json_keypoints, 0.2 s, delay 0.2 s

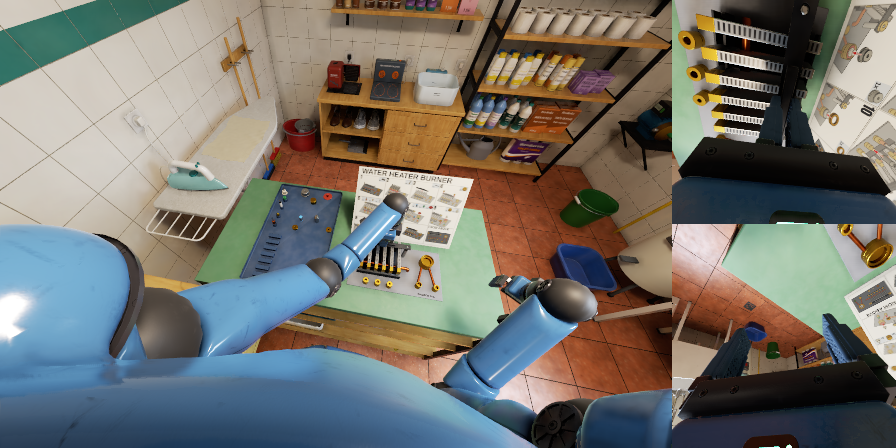R 389 -410 1106, 37 -23 -90, 53 85 1, 94. L 566 -62 964, 0 0 -100, 100 5 0, 11. Base. Camera 100 16 1718, 55 13 -82, 23 -97 0
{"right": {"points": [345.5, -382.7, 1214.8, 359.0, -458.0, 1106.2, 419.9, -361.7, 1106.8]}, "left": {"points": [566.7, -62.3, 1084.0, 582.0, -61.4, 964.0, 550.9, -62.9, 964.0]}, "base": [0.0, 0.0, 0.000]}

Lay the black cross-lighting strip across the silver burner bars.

{"right": {"points": [345.5, -382.9, 1214.7, 359.0, -458.2, 1106.1, 419.9, -361.8, 1106.7]}, "left": {"points": [566.9, -62.6, 1072.7, 576.8, -62.0, 952.7, 556.8, -62.9, 952.7]}, "base": [0.0, 0.1, 0.000]}
